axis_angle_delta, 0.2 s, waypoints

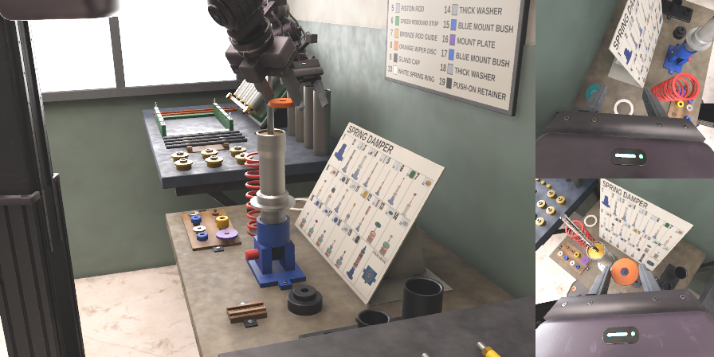R 452 -158 405, 35 51 -79, 82 -57 0, 50. L 545 314 301, 30 -51 -81, -86 -50 0, 66. Base. Camera 424 -1138 575, 0 95 -31, 100 -1 -3

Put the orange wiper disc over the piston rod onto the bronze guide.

right position: -0.4 2.5 4.4; rotation: -0.01 0.04 1.00 1.5; gripper: 3.8
left position: 0.0 0.0 0.0
